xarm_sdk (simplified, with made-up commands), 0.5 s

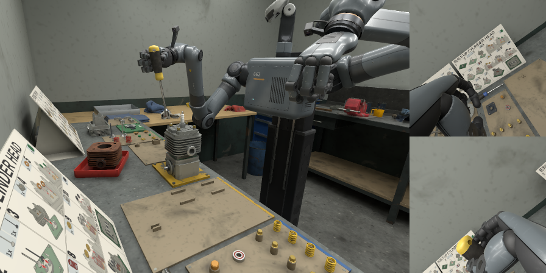R 622 -87 399, 40 90 -15, 89 -42 -17, 25, tips 17 25 123, 25 66 125, 6 66 125, -14 64 121. L 539 374 318, 0 0 -100, -100 0 0, 6, tips 17 -30 108, 25 -62 109, 6 -44 75, -13 -40 66. Base. Camera 977 584 379, -62 -73 -29, -77 64 4
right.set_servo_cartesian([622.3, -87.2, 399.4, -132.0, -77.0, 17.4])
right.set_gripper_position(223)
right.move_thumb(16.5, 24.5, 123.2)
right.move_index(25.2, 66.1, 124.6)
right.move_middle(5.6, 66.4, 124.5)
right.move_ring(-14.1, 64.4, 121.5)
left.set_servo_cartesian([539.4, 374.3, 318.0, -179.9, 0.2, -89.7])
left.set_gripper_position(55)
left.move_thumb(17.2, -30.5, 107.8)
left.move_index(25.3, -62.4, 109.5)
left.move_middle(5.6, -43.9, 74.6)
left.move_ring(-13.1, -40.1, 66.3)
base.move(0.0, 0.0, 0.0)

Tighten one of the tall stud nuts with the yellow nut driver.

right.set_servo_cartesian([617.4, -82.5, 393.2, -121.4, -75.7, 4.7])
right.set_gripper_position(92)
right.move_thumb(22.7, 70.0, 101.2)
right.move_index(23.2, 39.0, 113.5)
right.move_middle(5.6, 52.4, 119.0)
right.move_ring(-13.2, 55.8, 118.6)
left.set_servo_cartesian([539.2, 374.6, 317.7, -179.9, 0.2, -89.7])
left.set_gripper_position(52)
left.move_thumb(17.3, -30.5, 107.8)
left.move_index(24.9, -61.6, 109.4)
left.move_middle(5.6, -43.3, 74.5)
left.move_ring(-13.3, -40.1, 65.7)
base.move(0.1, 0.1, 0.0)
